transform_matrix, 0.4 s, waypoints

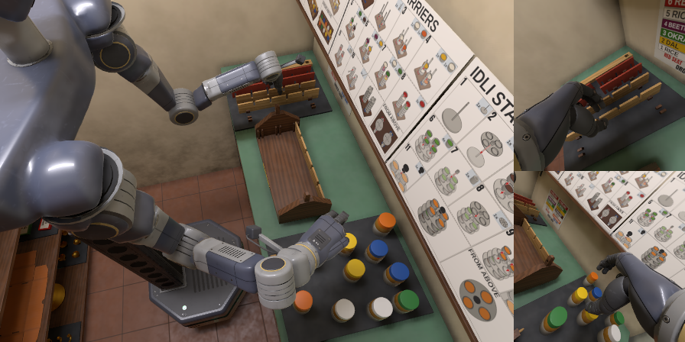R 479 -264 242, 32 20 -93, 80 48 37, 71, tips 15 4 125, 23 90 126, 6 90 125, -10 40 66, -21 39 60. L 531 358 122, 19 -2 -98, -6 -100 1, 19, tips 15 -30 124, 24 -64 125, 6 -64 125, -10 -40 66, -21 -39 59. Base. Camera 308 -485 944, 6 52 -85, 97 -22 -6
right matrix: -0.517 0.795 0.317 0.479 0.856 0.478 0.196 -0.264 0.004 0.373 -0.928 0.242; gripper: 0.071; thumb: 0.015 0.004 0.125; index: 0.023 0.090 0.126; middle: 0.006 0.090 0.125; ring: -0.010 0.040 0.066; little: -0.021 0.039 0.060
left matrix: 0.979 -0.061 0.193 0.531 -0.058 -0.998 -0.025 0.358 0.194 0.013 -0.981 0.122; gripper: 0.019; thumb: 0.015 -0.030 0.124; index: 0.024 -0.064 0.125; middle: 0.006 -0.064 0.125; ring: -0.010 -0.040 0.066; little: -0.021 -0.039 0.059
base: 0.000 0.000 0.000

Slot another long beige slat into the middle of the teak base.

right gripper: 0.072; thumb: 0.015 0.003 0.125; ring: -0.011 0.040 0.066; little: -0.021 0.039 0.059
left matrix: 0.979 -0.009 0.202 0.532 -0.008 -1.000 -0.007 0.377 0.202 0.006 -0.979 0.080; ring: -0.010 -0.040 0.065; little: -0.021 -0.039 0.060
